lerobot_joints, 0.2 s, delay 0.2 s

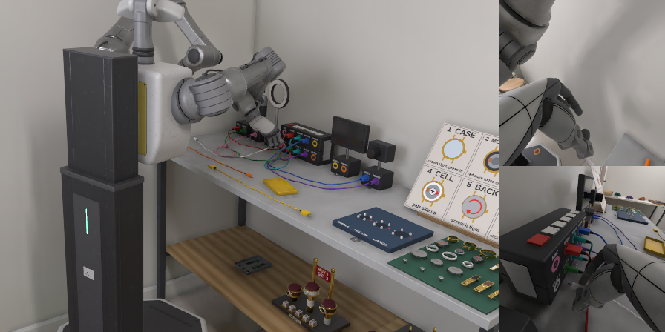R joints 102 15 -120 57 -86 89 -6, 708 -99 33, 42 -16 -89, -32 -95 1, 0, tips 18 41 122, 19 61 123, 7 49 67, -11 46 60. L joints 130 39 -111 127 -54 99 58, 346 180 255, 40 42 -81, 72 -70 0, 17, tips 16 -27 122, 17 -73 124, 7 -47 80, -11 -43 71. Torso joints 635. Base. Camera -1114 -1174 655, 79 52 -32, 57 -82 6
{"right_j1.pos": 101.6, "right_j2.pos": 15.5, "right_j3.pos": -120.4, "right_j4.pos": 57.1, "right_j5.pos": -85.8, "right_j6.pos": 88.6, "right_j7.pos": -5.6, "right_grip.pos": 0, "right_thumb_x.pos": 18.0, "right_thumb_y.pos": 40.9, "right_thumb_z.pos": 122.4, "right_index_x.pos": 19.1, "right_index_y.pos": 60.6, "right_index_z.pos": 123.2, "right_middle_x.pos": 6.9, "right_middle_y.pos": 48.8, "right_middle_z.pos": 67.2, "right_ring_x.pos": -10.8, "right_ring_y.pos": 46.3, "right_ring_z.pos": 60.4, "left_j1.pos": 130.1, "left_j2.pos": 39.5, "left_j3.pos": -110.9, "left_j4.pos": 127.0, "left_j5.pos": -53.6, "left_j6.pos": 98.8, "left_j7.pos": 57.9, "left_grip.pos": 16, "left_thumb_x.pos": 15.9, "left_thumb_y.pos": -27.5, "left_thumb_z.pos": 122.4, "left_index_x.pos": 17.4, "left_index_y.pos": -73.5, "left_index_z.pos": 124.1, "left_middle_x.pos": 6.9, "left_middle_y.pos": -47.1, "left_middle_z.pos": 80.3, "left_ring_x.pos": -11.1, "left_ring_y.pos": -43.3, "left_ring_z.pos": 71.3, "t1.pos": 634.7, "forward.pos": 0.0, "left.pos": 0.0, "turn_left.pos": 0.0}

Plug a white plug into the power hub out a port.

{"right_j1.pos": 100.8, "right_j2.pos": 15.4, "right_j3.pos": -120.5, "right_j4.pos": 55.4, "right_j5.pos": -86.4, "right_j6.pos": 87.6, "right_j7.pos": -6.9, "right_grip.pos": 0, "right_thumb_x.pos": 23.0, "right_thumb_y.pos": 75.8, "right_thumb_z.pos": 100.4, "right_index_x.pos": 27.1, "right_index_y.pos": 28.0, "right_index_z.pos": 97.7, "right_middle_x.pos": 6.9, "right_middle_y.pos": 48.8, "right_middle_z.pos": 67.2, "right_ring_x.pos": -10.8, "right_ring_y.pos": 46.8, "right_ring_z.pos": 59.9, "left_j1.pos": 130.1, "left_j2.pos": 39.4, "left_j3.pos": -110.9, "left_j4.pos": 126.9, "left_j5.pos": -53.6, "left_j6.pos": 98.9, "left_j7.pos": 57.8, "left_grip.pos": 16, "left_thumb_x.pos": 16.0, "left_thumb_y.pos": -27.4, "left_thumb_z.pos": 122.3, "left_index_x.pos": 17.2, "left_index_y.pos": -72.8, "left_index_z.pos": 124.0, "left_middle_x.pos": 6.8, "left_middle_y.pos": -47.4, "left_middle_z.pos": 80.1, "left_ring_x.pos": -11.1, "left_ring_y.pos": -43.3, "left_ring_z.pos": 71.4, "t1.pos": 634.7, "forward.pos": 0.0, "left.pos": 0.1, "turn_left.pos": 0.0}
